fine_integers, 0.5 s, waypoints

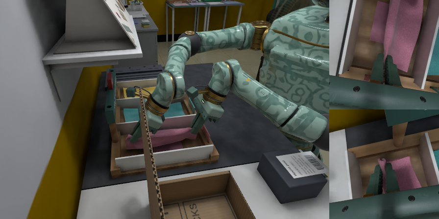R 746 -217 77, 51 -24 -82, -43 -90 0, 8. L 567 -130 78, 36 -17 -92, -43 -90 0, 5. Base. Camera 954 239 522, -48 -67 -57, -81 59 -1
74625,-21712,7713,28095,-6304,8748,818,56661,-12989,7846,29146,-6644,6053,524,0,0,0

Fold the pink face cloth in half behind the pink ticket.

75640,-19830,5500,28331,-6366,8270,434,57603,-11088,5570,29302,-6678,5596,426,14,14,-2
